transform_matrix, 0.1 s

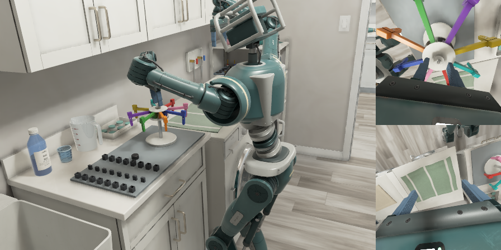R 346 -331 419, 0 0 -100, 0 100 0, 110. L 453 97 209, -5 -12 -99, 90 -44 1, 44. Base. Camera -471 1254 680, 51 -77 -37, -85 -53 -6
right matrix: -1.000 0.000 0.000 0.346 0.000 1.000 0.001 -0.331 0.000 0.001 -1.000 0.419; gripper: 0.110
left matrix: 0.438 0.898 -0.049 0.453 0.890 -0.441 -0.115 0.097 -0.125 0.007 -0.992 0.209; gripper: 0.044
base: 0.000 0.000 0.000

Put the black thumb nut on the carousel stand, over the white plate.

left matrix: 0.397 0.917 -0.045 0.453 0.909 -0.400 -0.117 0.116 -0.125 0.006 -0.992 0.220; gripper: 0.048
